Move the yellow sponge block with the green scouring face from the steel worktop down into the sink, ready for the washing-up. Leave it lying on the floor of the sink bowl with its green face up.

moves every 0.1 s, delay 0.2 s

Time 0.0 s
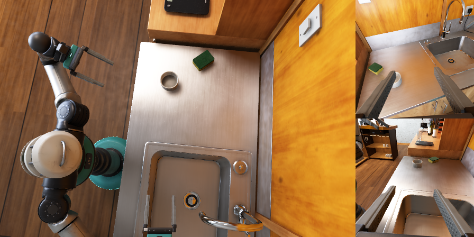C578 R485728224498537593600506499080e433746157 L437709334585544471467502406080e361744366

hold
L502506507500498499500
L506516517500496498500
L511526527499493496500
L517532533499491495500
L523533534499490495500e498536486
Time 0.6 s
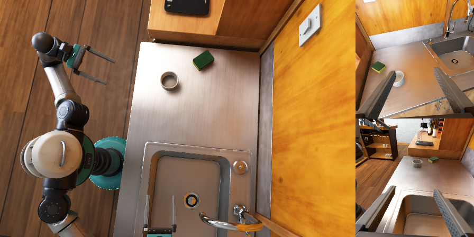C578 R485728224499537593600506499080e433746157 L438714339587542474471502404080e359748365

L529532533499489496500e506532491
L535530530499489497500e507522494
L539528527498489497500
L542526525498488498500
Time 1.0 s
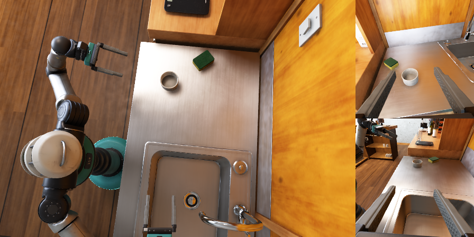C578 R485728224499537593600506499080e433746157 L449728353593535487485502401080e358763359

L544524523498488499500e509497507
L546522520498489499500e511489512
L548520517497489499500e516484516
L549519515497488501500e526484520
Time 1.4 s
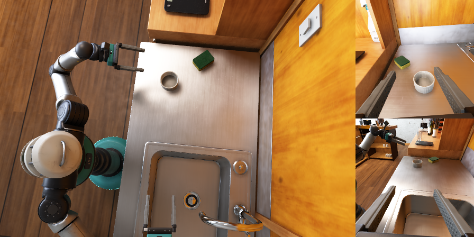C578 R485728224499537593600506499080e433746157 L467739363595532501501499400080e360766359

L550518514497488502500
L551517513497488502500
L551517511496488503500
L551517510496488505500
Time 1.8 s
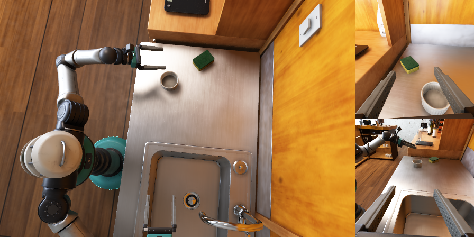C578 R485728224499537593600506499080e433746157 L488747369593534514517495402080e371759367

L550517509496488507500
L548518508496487508500
L546519508496486510500
L539520508496486512500
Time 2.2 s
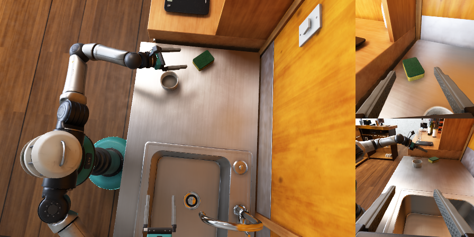C578 R485728224499537593600506499080e433746157 L507754372588541525531492405080e391747374

L531520507496487513500
L521518506497489513500
L513515505498491512500
L507510503499494508500
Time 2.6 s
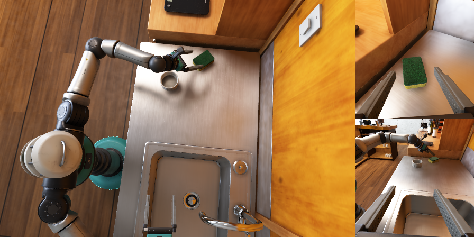C578 R485728224499537593600506499080e433746157 L524764376571558539551495414080e415731372

hold
hold
L500501501500500500500
L505510505
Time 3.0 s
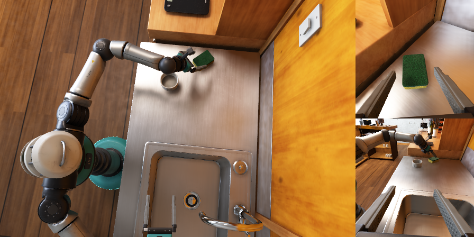C578 R485728224499537593600506499080e433746157 L527768377562565543558499418080e424726368

L511520510
L514525513
L515525512
L513521509
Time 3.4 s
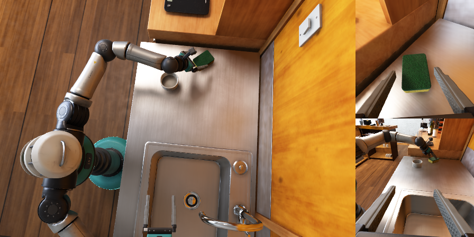C578 R485728224499537593600506499080e433746157 L530773380562565543558499418080e426727367

L509515506
L505508503
hold
L500500500
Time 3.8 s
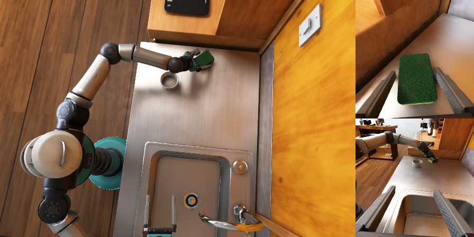C578 R485728224499537593600506499080e433746157 L535781384562565543558499418080e431729365

L499500500499500500476
hold
hold
hold
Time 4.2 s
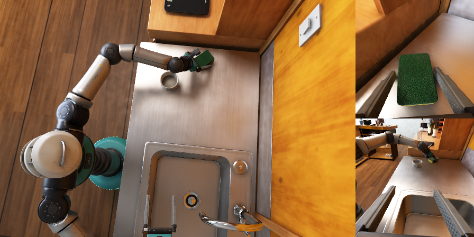C578 R485728224499537593600506499080e433746157 L535782384562566543558499418076e432729364

hold
hold
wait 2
L500487498
L500473496500501500500
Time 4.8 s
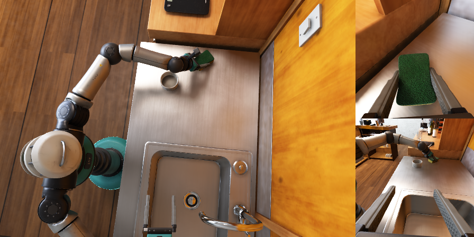C578 R485728224498537593600506499080e433746157 L535781384562566543558499418057e432729364

L499465488500503500500
L498467483500504500500
L499479487
L500493495
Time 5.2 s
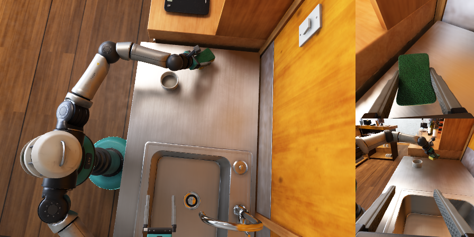C578 R485728224498537593600506499080e433746157 L535772382563566542556499417057e430727365

hold
hold
L499498482501503500500
L498497464501506500500
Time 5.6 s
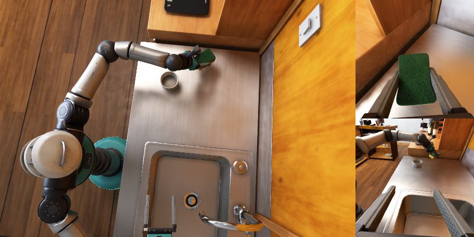C578 R485728224498537593600506499080e433746157 L534767378564566540554499416057e430725365

L497495452500508500500
L496495447500508500500
L496495445500508501500e507490494
L497496444500508501500
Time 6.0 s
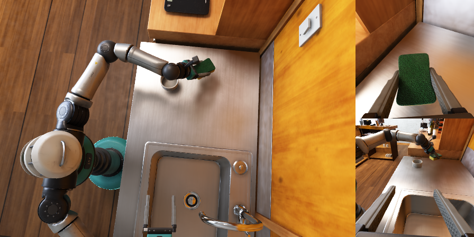C578 R485728224498537593600506499080e433746157 L534766366567565536548499412057e430725365

L497496445500507501500
L496497445500507501500
L496497445499507501500
L496498445499507501500e518489483
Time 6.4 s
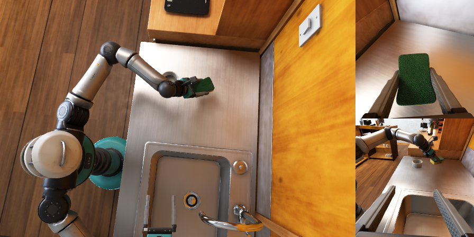C578 R485728224498537593600506499080e433746157 L532764339570566527537500407057e434721362

L496498445500507501500e519486480
L496498445500506501500
L496499445499506501500
L496501445499507502500
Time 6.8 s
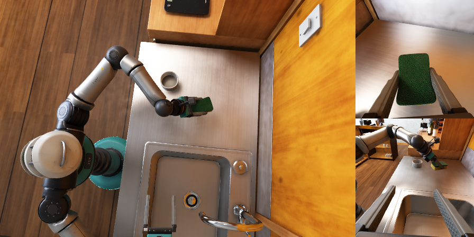C578 R485728224498537593600506499080e433746157 L530763315572567520527500404057e441717355

L495502445500507502500
L495503445500507502500e520491468
L495505444499507502500e518491467
L495506445499507502500
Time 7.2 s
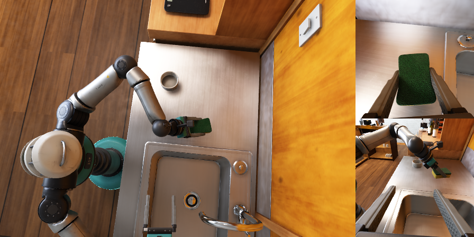C578 R485728224499537593600506499080e433746157 L528763291572569513518500402057e451714343

L494510445500508502500
L493513446500508503500
L492517448500508503500
L492521450499508504500e512507465
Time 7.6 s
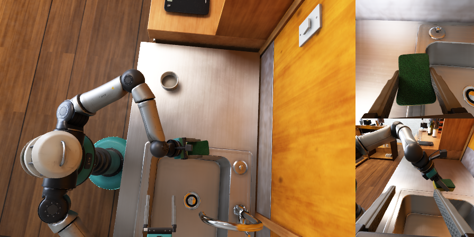C578 R485728224499537593600506499080e433746157 L526766267570571505507500400057e458712328

L492529454499509504500
L492536459500509504500
L493543468501508504500
L494547475501508505500
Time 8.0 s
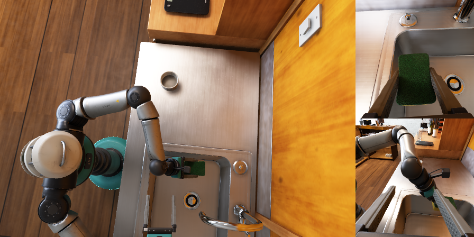C578 R485728224499537593600506499080e433746157 L522777246566575496495499400057e464715314

L496551482500507505500e505526487
L498553488500506504500e504528488
L499554493500505503500e503531490
Re500500500 L500551497500504502500e501530493
